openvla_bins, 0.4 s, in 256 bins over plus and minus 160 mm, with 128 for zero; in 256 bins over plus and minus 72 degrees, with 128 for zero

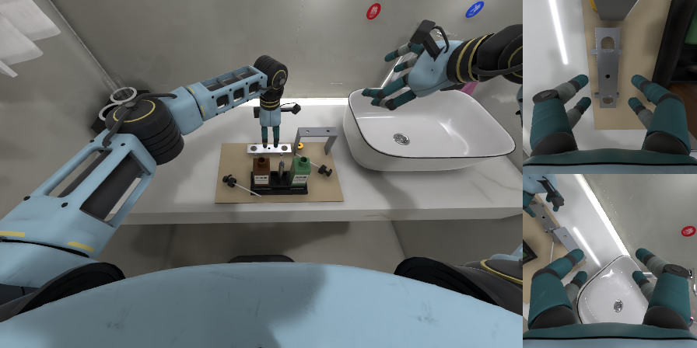R 280 -214 397, -25 -30 92, 51 -85 -14, 69, tips 19 -43 131, 19 42 132, -19 42 132, -19 -43 132. L 31 -133 620, 4 52 86, 1 86 -52, 57, tips 19 36 131, 19 -37 131, -19 -36 131, -19 36 131. Camera 563, 0 -50 -86

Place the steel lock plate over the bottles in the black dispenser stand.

128 128 128 128 128 128 158 128 128 128 128 128 128 128 128 128 128 128 128 127 132 138 128 126 129 129 128 128 128 128 128 128 128 128 128 128 128 128
